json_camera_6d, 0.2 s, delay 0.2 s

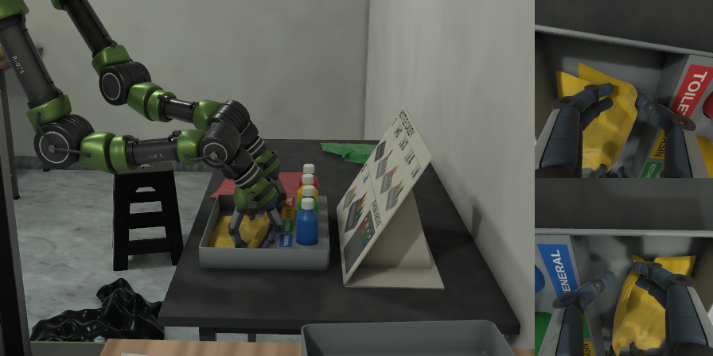R -25 144 1542, 0 95 32, -100 2 -4, 26, tips 0 -22 145, 12 20 146, -12 22 146. L -14 81 1730, 1 95 32, 100 -1 -1, 29, tips 0 23 145, 12 -22 146, -12 -22 147. Base. Camera 654, 0 -95 -32
{"right": {"position": [-0.025, 0.144, 1.542], "rotation": [0.048, 0.315, -0.948, -0.999, 0.019, -0.045], "gripper": 0.026, "thumb": [0.000, -0.022, 0.145], "index": [0.012, 0.020, 0.146], "middle": [-0.012, 0.022, 0.146]}, "left": {"position": [-0.014, 0.081, 1.730], "rotation": [0.011, -0.318, 0.948, 1.000, -0.008, -0.014], "gripper": 0.029, "thumb": [0.000, 0.023, 0.145], "index": [0.012, -0.022, 0.146], "middle": [-0.012, -0.022, 0.147]}, "base": [0.000, 0.000, 0.000]}

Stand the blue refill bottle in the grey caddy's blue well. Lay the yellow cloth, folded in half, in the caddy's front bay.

{"right": {"position": [-0.024, 0.119, 1.534], "rotation": [0.048, 0.315, -0.948, -0.999, 0.016, -0.045], "gripper": 0.034, "thumb": [0.000, -0.026, 0.145], "index": [0.012, 0.025, 0.147], "middle": [-0.012, 0.024, 0.146]}, "left": {"position": [-0.013, 0.055, 1.721], "rotation": [0.011, -0.317, 0.948, 1.000, -0.008, -0.014], "gripper": 0.031, "thumb": [0.000, 0.024, 0.146], "index": [0.012, -0.023, 0.146], "middle": [-0.012, -0.024, 0.147]}, "base": [0.000, 0.000, 0.000]}
